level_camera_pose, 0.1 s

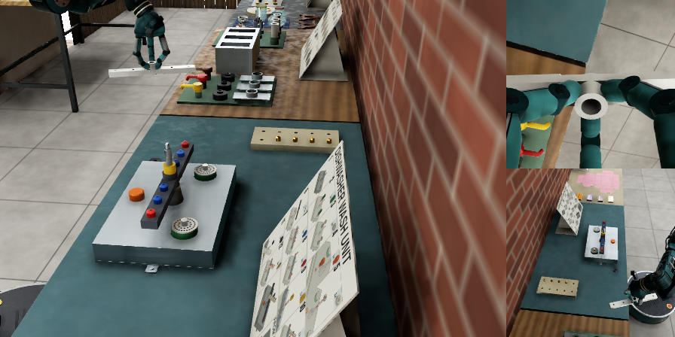R -321 510 1593, -2 100 0, -95 -2 33, 21, tips 0 -18 151, 16 9 152, -16 9 152. Base. Camera 1504, 0 49 87, 100 0 0
R420627648498600500405498533021t500500500i500500500m500500500 B500500500

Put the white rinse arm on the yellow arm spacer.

R430625638495600501407495537020t500527484i463482470m538481469
